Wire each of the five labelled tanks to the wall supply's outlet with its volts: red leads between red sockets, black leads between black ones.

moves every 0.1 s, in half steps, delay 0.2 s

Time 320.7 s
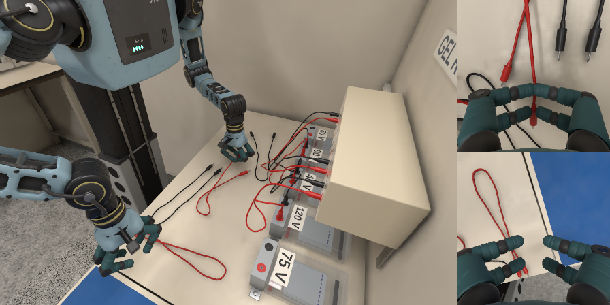C539 R448622313513599493430504428023t519480609i519520609m481520609r481480609e385519297 L508637411508599486420515559000t519505607i519495606m481490607r481510606e468582484

L573404526437494464500
L590416529437488464500
L601432532436480465500
L605442530434472469500
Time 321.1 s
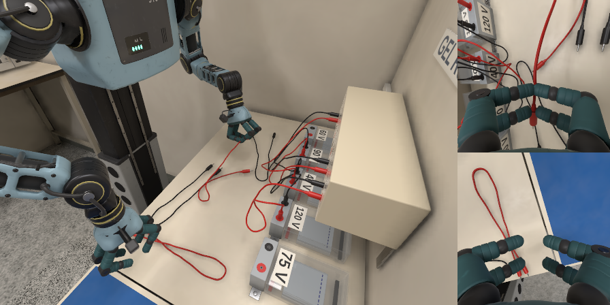C539 R448622313513599493430504428023t519480609i519520609m481520609r481480609e385519297 L517619413528584454426549546000t519505607i519495606m481490607r481510606e462574502

L602450530432464477500
L599456531432458485500
L595462533430454494500
L591466532430452501500
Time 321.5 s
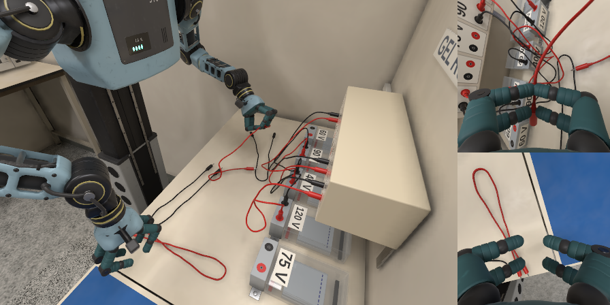C539 R448622313513599493430504428023t519480609i519520609m481520609r481480609e385519297 L535608418549557433431572511000t519505607i519495606m481490607r481510606e459566511

L590468533428452507500
L586472536427454508500
L586480538426456510500
L586486541425458512500
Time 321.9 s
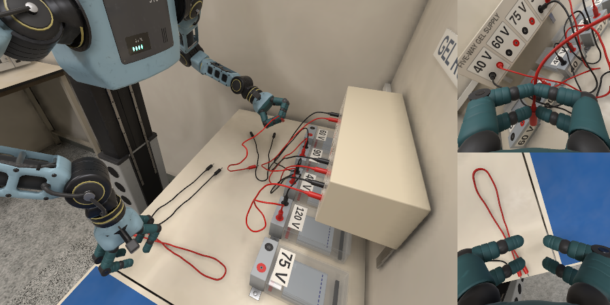C539 R448622313513599493430504428023t519480609i519520609m481520609r481480609e385519297 L551602423567529432434566463000t519505607i519495606m481490607r481510606e457568510

L592496543425462514500
L598506545427464518500
L602524543433468520500
L600540539442472522500
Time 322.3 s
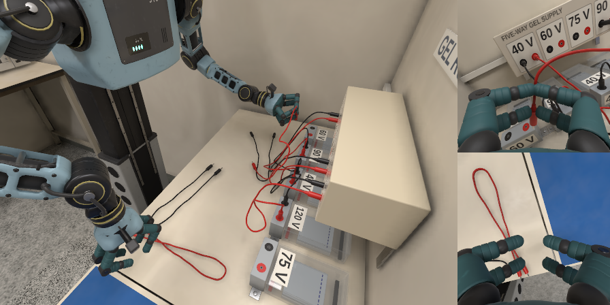C539 R448622313513599493430504428023t519480609i519520609m481520609r481480609e385519297 L566599429581506441444536426000t519505607i519495606m481490607r481510606e464571507

L582552530459478519500
L558556523475486514500
L531542512487492508500
hold
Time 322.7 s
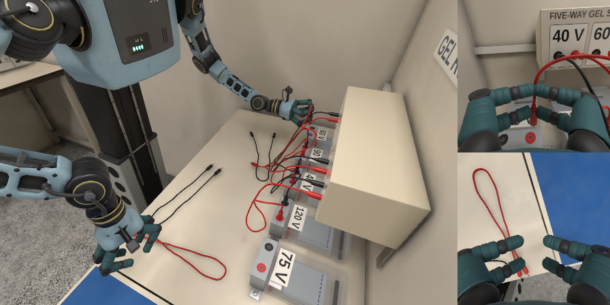C539 R448622313513599493430504428023t519480609i519520609m481520609r481480609e385519297 L582606436589499454454504411000t519505607i519495606m481490607r481510606e476573502

L502506504499498502500
L499500502
hold
hold
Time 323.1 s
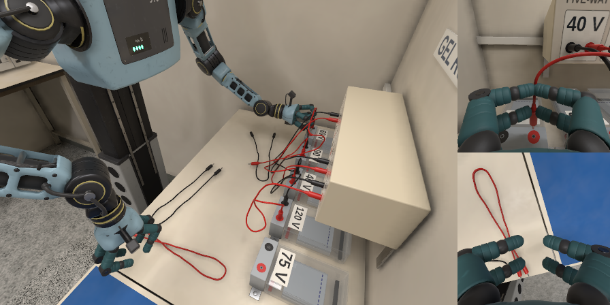C539 R448622313513599493430504428023t519480609i519520609m481520609r481480609e385519297 L585610437590499456456500410000t519505607i519495606m481490607r481510606e480574499

hold
hold
hold
hold
L497510500
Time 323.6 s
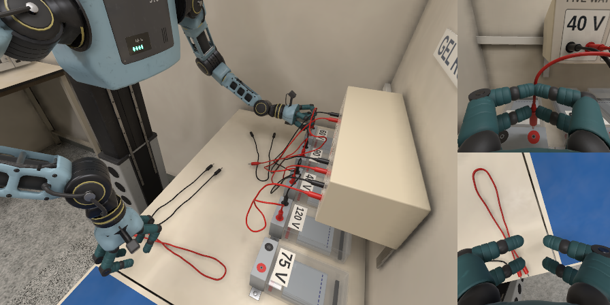C539 R448622313513599493430504428023t519480609i519520609m481520609r481480609e385519297 L585610437590499456456500410000t519505607i519495606m481490607r481510606e480574499

L497520500
L497528500
L499528502
L499524502
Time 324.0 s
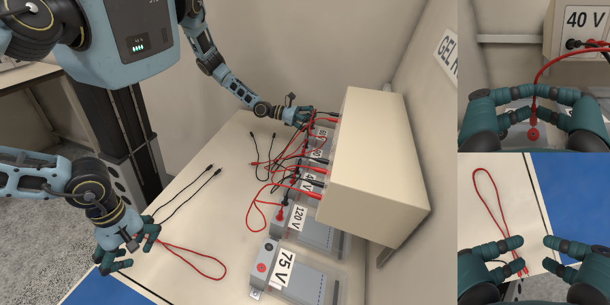C539 R448622313513599493430504428023t519480609i519520609m481520609r481480609e385519297 L585612437590499456456500410000t519505607i519495606m481490607r481510606e480574499

L499516502
L497510500
hold
L499504502
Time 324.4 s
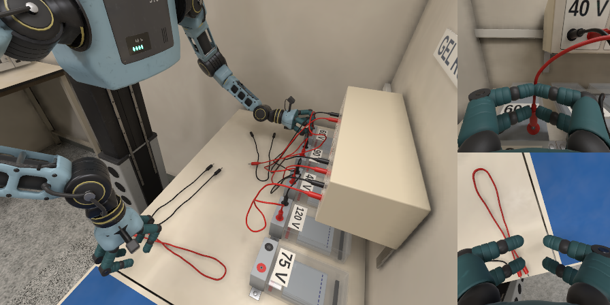C539 R448622313513599493430504428023t519480609i519520609m481520609r481480609e385519297 L585616437590499456456500410000t519505607i519495606m481490606r481510606e482575497

hold
hold
L499512502
L499520502
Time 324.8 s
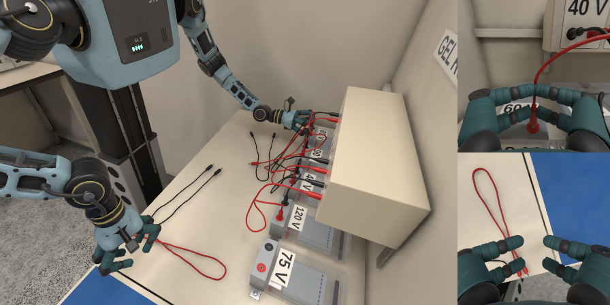C539 R448622313513599493430504428023t519480609i519520609m481520609r481480609e385519297 L585616437590499456456500410000t519505607i519495606m481490607r481510606e482575497

L502528501
L502528501
L500526500
hold
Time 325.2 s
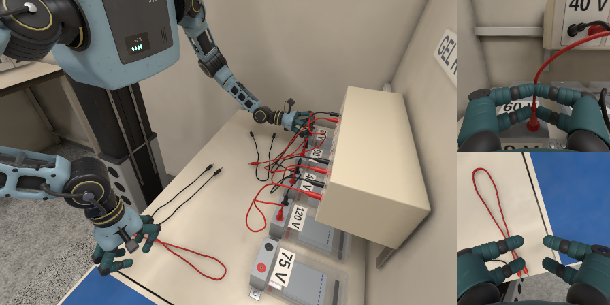C539 R448622313513599493430504428023t519480609i519520609m481520609r481480609e385519297 L585618437590499456456500410000t519505607i519495606m481490607r481510606e483575496

hold
hold
L499510502i500520479m500521479
L499502502t500492492i500513486m500516486r500485486
L499500502t500504499i500498497m500503497r500498497
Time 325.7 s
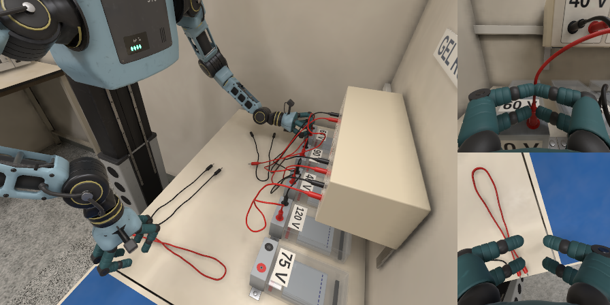C539 R447622313513599493430504428023t519480609i519520609m481520609r481480609e385519297 L585619437590499456456500410000t519505607i519495606m481490607r481510606e484575495

Lt500514502i500486502m500492502r500509502
Lt500515503i500484503m500490503r500510503
Lt500515503i500485504m500489503r500510503
Lt500511502i500493502m500494502r500506502
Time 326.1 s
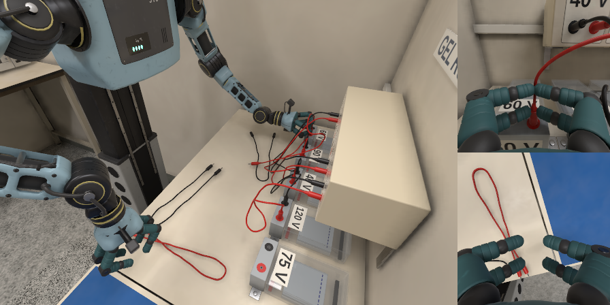C539 R448622313513599493430504428023t519480609i519520609m481520609r481480609e385519297 L585619437590500456456500410000t519507606i519494606m481489607r481511607e483575496

Lt500504500m500498500r500502500
Lt500498500
Lr500499500
L496500502t500497500
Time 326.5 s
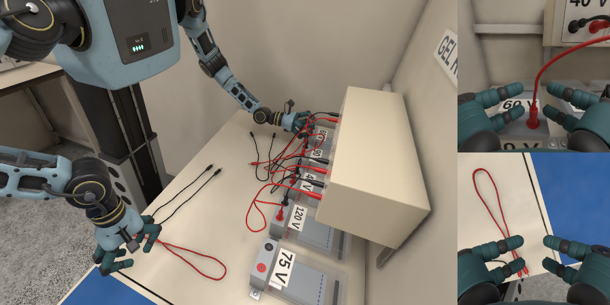C539 R448622313513599493430504428023t519480609i519520609m481520609r481480609e385519297 L585619436590499456456500410028t519524609i519479609m481479610r481521609e483575496

Li500501500
hold
hold
R497500500 L483498510
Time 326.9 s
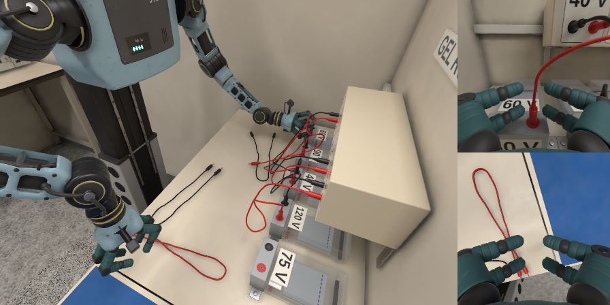C539 R448622313513599493430504428023t519480609i519520609m481520609r481480609e385519297 L585619437590499456456500410025t519521609i519479609m481480609r481520609e483575496

R496500499501500498500 L464496518
R496500499 L436492533
R497500500 L416484543
L404460549
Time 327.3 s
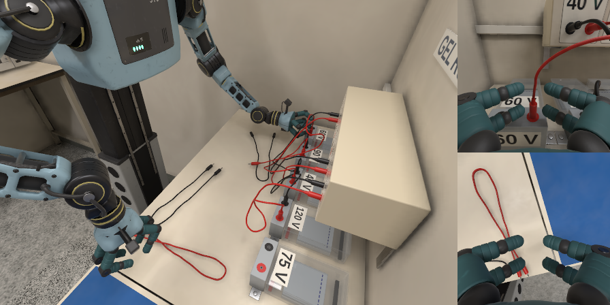C539 R448622313513599493431505428023t519480609i519520609m481520609r481480609e385519297 L581619438590499456456500410024t519520609i519480609m481480609r481520609e481575497

L407434549
L423420540
L441422529
L465446517
